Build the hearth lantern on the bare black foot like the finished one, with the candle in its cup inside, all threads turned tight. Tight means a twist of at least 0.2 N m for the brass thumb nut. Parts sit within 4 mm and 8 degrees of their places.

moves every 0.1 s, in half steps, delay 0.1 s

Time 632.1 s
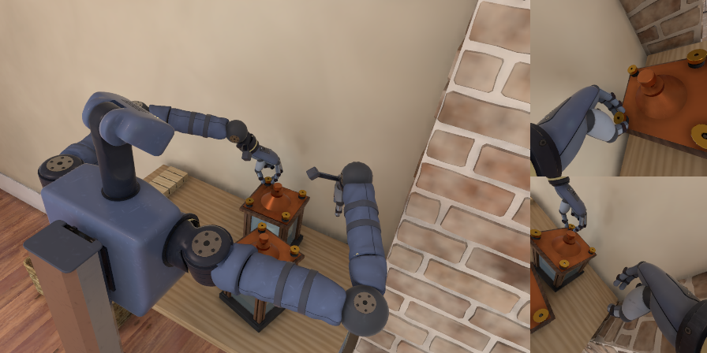C538 R563700480501600505518494598037t515521625i523572625m506573625r490540566l479539559e557677377 L516733547505600501400505495017t517469624i523437624m506436625r490459558l479460553e410681545

L504500505500572500500t499480492
L504500505500578500500t499480493i499508498r499499499l500499499
L504500505498578499500t498481493m499509496
L505500504498572499500t498480493m499510496r500499499
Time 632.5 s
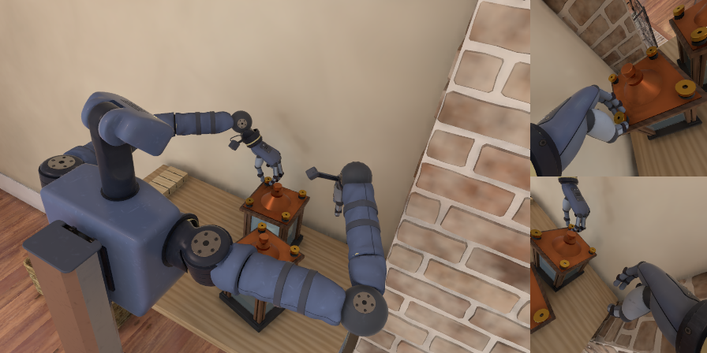C538 R563700479501600505518494598037t515521625i523572625m506573625r490540566l479539559e557677377 L516733547504600499409504542017t517469624i524437625m507436625r490458557l478459552e417687542

L506498502498558499500
L504498501500532500500
hold
hold
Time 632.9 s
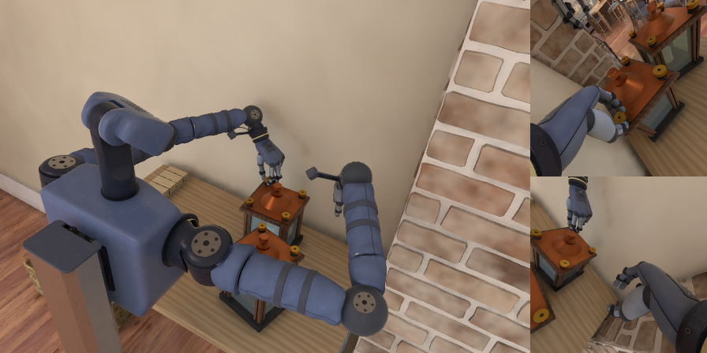C538 R563700479501600505518495598037t515521625i523572625m506573625r490540566l479539559e557677377 L516733547504600496434505575017t517469624i524437625m506436625r490458556l478458551e431688534

L504498501499498502500t497483494i498507498m500508497
L504498501499492502500t499492498i499503499m500504499
L504500501500472500500t500501500i500499500m500500499e457498528
L504500501500448500500t500502500i500498500m500498500
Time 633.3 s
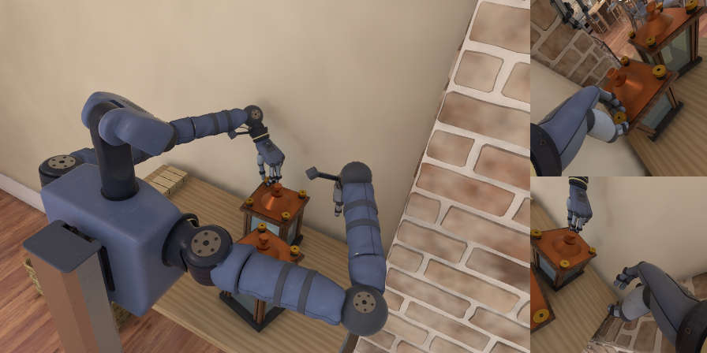C538 R563700479501600505518495598037t515521625i523572625m506573625r490540566l479539559e557677377 L516732547504600497431505572018t517470624i524437625m506436625r490458556l478458551e428687537

L500500500500430500500t500502500i500497500m500497500e420486545
L498500499498422499500t500503500i500496500m500496500
L498500496498422499500t499504500i500495500m500496500r500502502l500501501
L499498494498428499500t498504500m500497500r500502506l501502505e465450514
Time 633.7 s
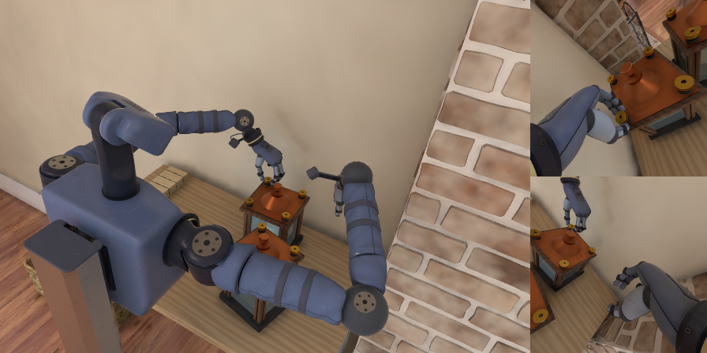C538 R563700480501600505518495598037t515521625i523572625m506573625r490540566l479539559e557677377 L517733548504600499406505534024t517473624i524433625m506433625r490458556l478458551e415684543

L501498496498432499500l500501504
L502500497498434499500m500499500l501502504e496458499
L500500497498432499500r500500502l501502503e507488498
L500500497500428500500r500500502l501501503e515520496
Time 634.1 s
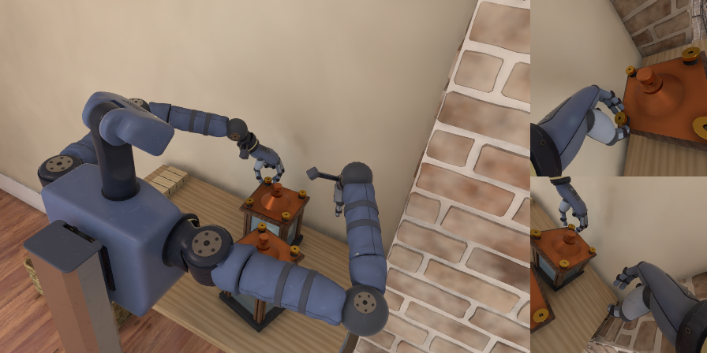C538 R563700480501600505518495598037t515521625i523572625m506573625r490540566l479539559e557677377 L516733547505600501403505477032t516476624i524429625m506430625r490460562l479461556e411674545

L503498500500424500500r500500502e529536491
L503500500500410500500r500500502
L503502500499398502500r500500502l500500501
L504498501502392501500r500500502l500500501
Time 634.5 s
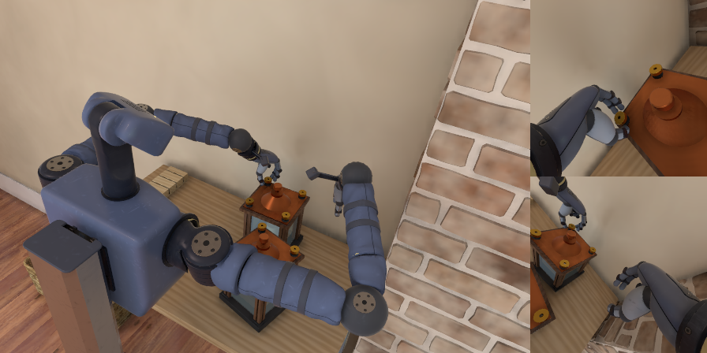C538 R563700480501600505518495598037t515521625i523572625m506573625r490540566l479539559e557677377 L516733547504600503427505431032t516477624i524429625m506430625r490460564l479461558e417679543

L504498498502392501500
Re501500498 L501500498502408501500e584524443
L498500499499428502500
L497502498499460502500
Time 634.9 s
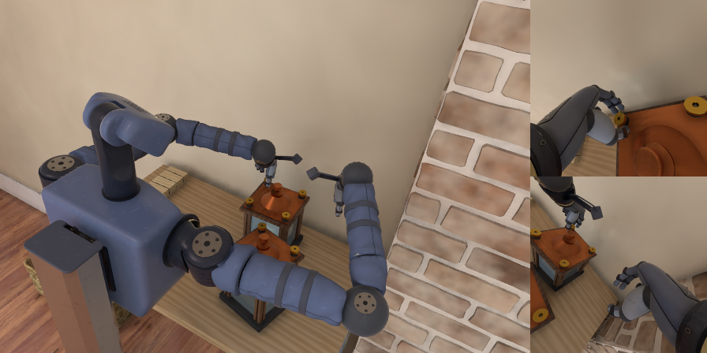C538 R564700479501600505518495598037t515521625i523572625m506573625r490540566l479539559e557677377 L517732547501600506500506400032t516477624i524429625m506430625r490460566l479461559e438682530

L497502498499486502500
L497502500
L499500502500500500500
Lt499497500i499504500m500503500
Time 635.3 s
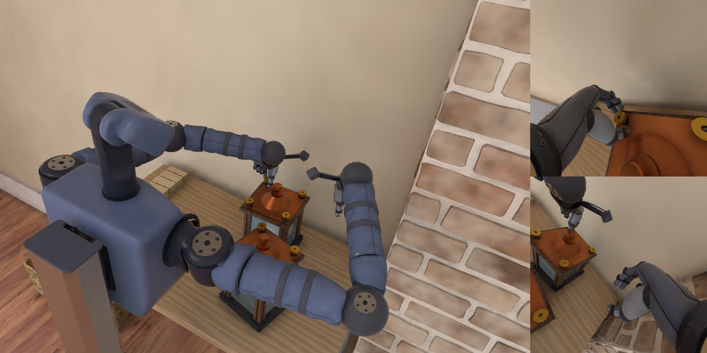C538 R563700480501600505518495598037t515521625i523572625m506573625r490540566l479539559e557677377 L517732547499600505513505401032t516477624i524429625m506430625r490460566l479461559e440683528

L500500500500502500500t499496500m500504500
Li500505500
L500500500500502500500t500497500i500505500m500504500
L498500499500508500500t500497500i500504500m500504500
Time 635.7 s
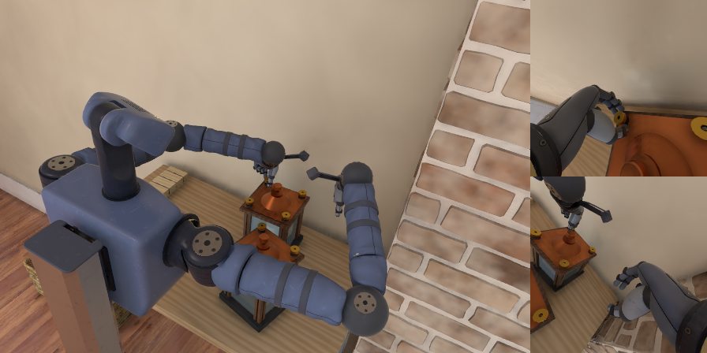C538 R563700480501600505518495598037t515521625i523572625m506573625r490540566l479539559e557677377 L517732547500600505512505401024t515473624i524434625m506433625r490460566l479461559e439683528

L498500499500528500500t500497500i500503500m500499500
L498500499500552500500t500501500i500501500m500501500
L497500500500578500500t501487496i499507497m500507497r500500499l500500499
L496500502500598500500t502474490i498514495m499514494r500500497l500500497e411492556
